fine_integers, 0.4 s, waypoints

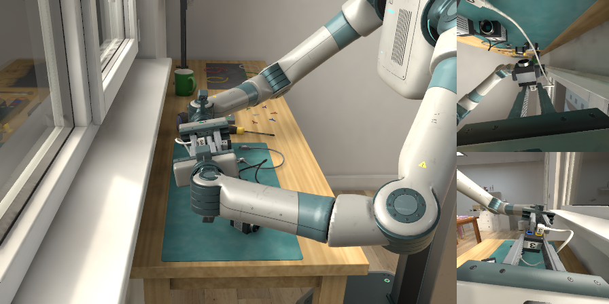R 585 125 118, -8 99 -7, 99 7 -16, 44. L 602 130 156, 5 -100 -5, 98 6 -17, 24. Base. Camera 606 1150 611, -6 -91 -42, -100 5 3
58523,12505,11762,-12775,-11823,-10022,4371,60229,12958,15637,11172,13961,-12662,2450,0,0,0

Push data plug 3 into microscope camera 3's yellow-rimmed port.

58405,12563,11399,-12755,-11787,-10000,3363,60183,12999,15721,11378,14085,-12506,2928,11,-5,-1
